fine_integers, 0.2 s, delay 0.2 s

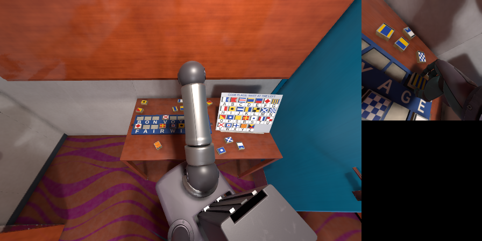R 493 -308 57, -6 -11 -99, 89 -46 0, 23, tips 15 21 124, 15 73 126, 6 45 63, -10 43 56, -22 42 51. Base. Camera 7 117 832, 52 -29 -81, -48 -88 0
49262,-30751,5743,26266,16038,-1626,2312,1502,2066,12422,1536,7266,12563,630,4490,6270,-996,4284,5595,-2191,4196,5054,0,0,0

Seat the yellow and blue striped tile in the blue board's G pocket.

49371,-30700,4961,26318,15835,-1603,799,1600,3257,12221,1635,6128,12354,631,4492,6262,-1027,4222,5626,-2139,4157,5089,2,-2,3
